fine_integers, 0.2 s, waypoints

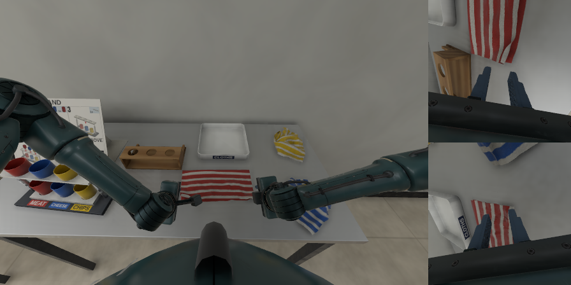R 402 -160 66, 57 1 -82, -81 -13 -56, 31. L 393 129 65, 61 0 -79, -79 12 -61, 31. Base. Head 0 43. Camera 112 -1 578, 73 0 -68, 0 -100 0
40231,-16010,6582,-20094,17570,-6198,3080,39335,12935,6480,-17171,19413,-5880,3064,0,0,0,-9,7502

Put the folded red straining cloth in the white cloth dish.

41018,-15636,8074,-21652,16978,-5617,3380,39170,12262,7876,-16232,20593,-5188,3364,-1,-1,-1,-6,7502
